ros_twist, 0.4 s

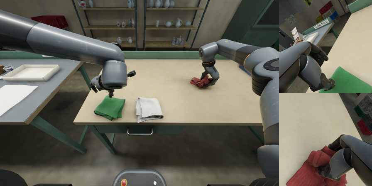R 650 -461 827, 14 8 -99, -59 -80 -15, 17, tips 17 25 124, 25 59 125, 6 59 125, -13 54 121. L 474 174 905, 14 16 -98, -63 -75 -22, 54, tips 17 -12 123, 27 -82 125, 6 -82 125, -16 -82 121. Base. Head 0 45. Camera 132 0 1238, 71 0 -71, 0 -100 0

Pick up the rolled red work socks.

right_twist: {linear: {x: 0.000, y: 0.000, z: 0.006}, angular: {x: 0.00, y: 0.00, z: 0.00}}
right_gripper: {position: 0.002}
right_thumb: {thumb_x: 0.000, thumb_y: 0.002, thumb_z: 0.001}
right_index: {index_x: 0.000, index_y: -0.001, index_z: 0.003}
right_middle: {middle_x: 0.000, middle_y: 0.000, middle_z: 0.000}
right_ring: {ring_x: 0.001, ring_y: -0.005, ring_z: 0.000}
left_twist: {linear: {x: 0.000, y: 0.000, z: 0.000}, angular: {x: 0.00, y: 0.00, z: 0.00}}
left_gripper: {position: 0.053}
left_thumb: {thumb_x: 0.000, thumb_y: 0.000, thumb_z: 0.000}
left_index: {index_x: 0.000, index_y: 0.000, index_z: 0.000}
left_middle: {middle_x: 0.000, middle_y: 0.000, middle_z: 0.000}
left_ring: {ring_x: 0.000, ring_y: 0.000, ring_z: 0.000}
cmd_vel: {linear: {x: 0.000, y: 0.000}, angular: {z: 0.000}}
head: {pan: 0.00, tilt: 0.00}
